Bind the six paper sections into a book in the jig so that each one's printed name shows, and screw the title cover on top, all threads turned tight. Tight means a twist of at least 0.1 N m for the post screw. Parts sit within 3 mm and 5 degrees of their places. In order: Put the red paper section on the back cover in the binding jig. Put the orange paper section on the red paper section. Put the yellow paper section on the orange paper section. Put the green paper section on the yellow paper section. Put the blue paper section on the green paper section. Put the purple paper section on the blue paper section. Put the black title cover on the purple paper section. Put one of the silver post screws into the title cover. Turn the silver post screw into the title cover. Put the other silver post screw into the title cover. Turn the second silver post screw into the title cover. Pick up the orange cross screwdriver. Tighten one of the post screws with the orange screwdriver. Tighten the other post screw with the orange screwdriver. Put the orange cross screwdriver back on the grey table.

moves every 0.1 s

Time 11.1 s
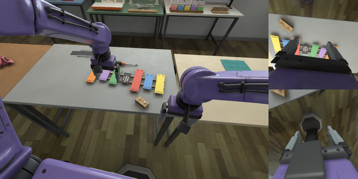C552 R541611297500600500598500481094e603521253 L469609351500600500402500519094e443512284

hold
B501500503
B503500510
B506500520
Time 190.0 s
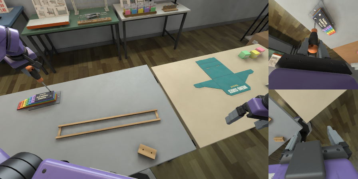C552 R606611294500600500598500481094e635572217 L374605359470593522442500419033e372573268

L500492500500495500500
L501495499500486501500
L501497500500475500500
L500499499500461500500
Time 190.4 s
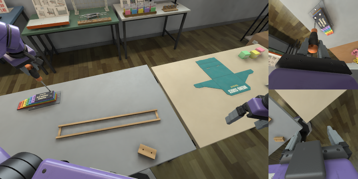C552 R606611294500600500598500481094e635572217 L374603359467593518453500412033e373571270

L501499499500449500500
L501500498500440500500
L502500497500435500500
L503499497500434501500e523482536
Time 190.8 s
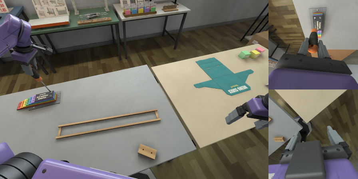C552 R606611294500600500598500481094e635572217 L374603359463593498504500400033e378562280

L503499497500433501500
L503500497501433501500
L503500497501433501500
L503500497501433500500
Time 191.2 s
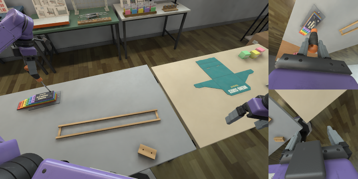C552 R606611294500600500598500481094e635572217 L375603358474593472573500432033e386558290

L503500497500433500500e516497518
L502500497500432500500
L502499497500432500500
L502499497500432501500
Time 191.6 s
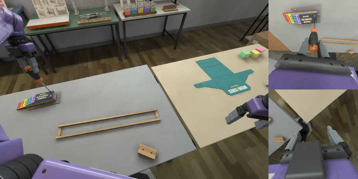C552 R606611294500600500598500481094e635572217 L376603357505593463599500513033e389558295

L502499496500433500500
L502500496500433500500
L502500496500433500500
L502499497500432500500
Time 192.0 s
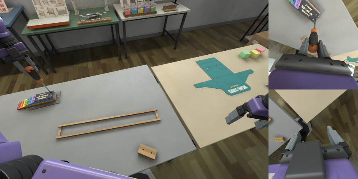C552 R606611294500600500598500481094e635572217 L377603356529593477563500578033e383564288

L501499497500431500500
L501498497500431500500
L502498497500431499500
L502498497500433499500
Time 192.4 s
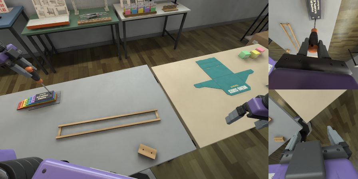C552 R606611294500600500598500481094e635572217 L377603355536593504490500600033e374571273

L502499497500436499500
L502499498500446499500
L502500499500457499500
L501500500500471499500
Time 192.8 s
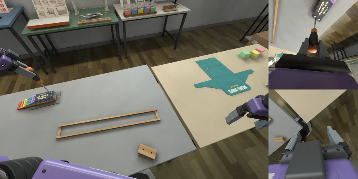C552 R606611294500600500598500481094e635572217 L378603354527593526432499573033e370575260

L500500500500483499500
L500500500500492499500
hold
L500500500500499500500
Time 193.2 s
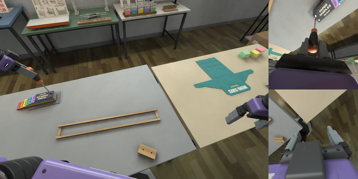C552 R606611294500600500598500481094e635572217 L378603354523593530421500562033e370576257

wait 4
L500500499
L499500497
L498500495
L497501494
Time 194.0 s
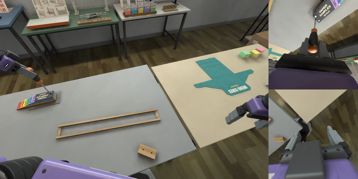C552 R606611294500600500598500481094e635572217 L377603354523593530421500562033e370576257

L497501494
hold
L498502497
L499503499
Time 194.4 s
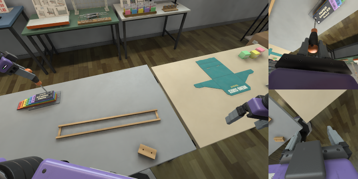C552 R606611294500600500598500481094e635572217 L376604352523593530421500562033e370576255

L500504499
L500505500
L500505500
L500505500
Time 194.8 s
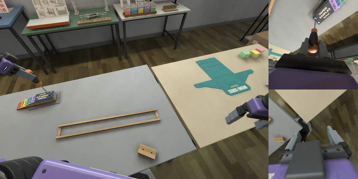C552 R606611294500600500598500481094e635572217 L376605352523593530421500562033e370577255

L500505500499504500500
L500505501499510500500
L499505501499522500500
L499505501499532500500
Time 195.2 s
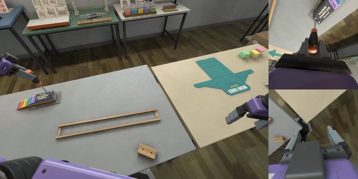C552 R605611294500600500598500481094e635572218 L376605352526593528428499569033e370576257

L499505500499543500500
L499505500499550500500
L499505500499555500500
L499505500499558500500
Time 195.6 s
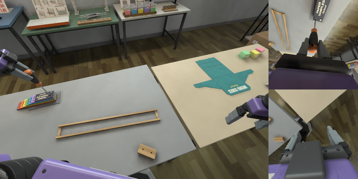C552 R605611294500600500598500481094e635572218 L376605352536593511472500596033e371573266

L500505500500559500500
L500504500500559500500
L500504500500558500500
L499504501500558499500
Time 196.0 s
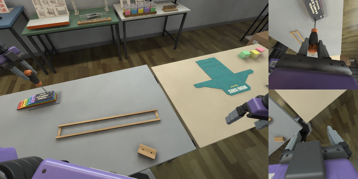C552 R605611294500600500598500481094e635572218 L376605352534593486538500593033e377569280

L499504501500558499500
L499504501500559499500
L499504501501559500500
L499504501501559499500
